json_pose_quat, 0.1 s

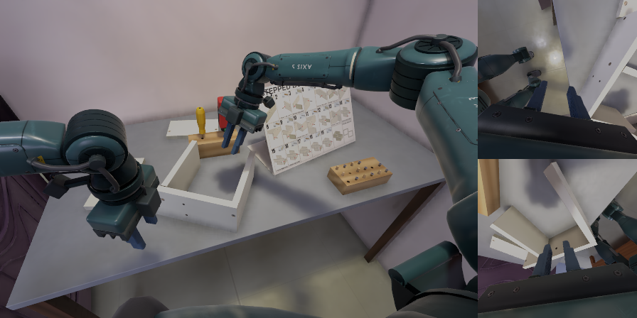R 549 -185 203, -6 38 -92, -86 -48 -14, 23. L 372 49 208, 3 1 -100, 86 -51 2, 40. Base. Head -22 42. Camera 107 -31 579, 69 -28 -67, -37 -93 0
{"right": {"position": [0.549, -0.185, 0.203], "rotation": [0.152, -0.853, 0.485, 0.121], "gripper": 0.023}, "left": {"position": [0.372, 0.049, 0.208], "rotation": [0.002, 0.869, 0.495, 0.015], "gripper": 0.040}, "base": [0.000, 0.000, 0.000], "head": [-0.382, 0.733]}

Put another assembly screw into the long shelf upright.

{"right": {"position": [0.545, -0.230, 0.189], "rotation": [0.235, -0.889, 0.376, 0.118]}, "left": {"position": [0.373, 0.048, 0.208]}}
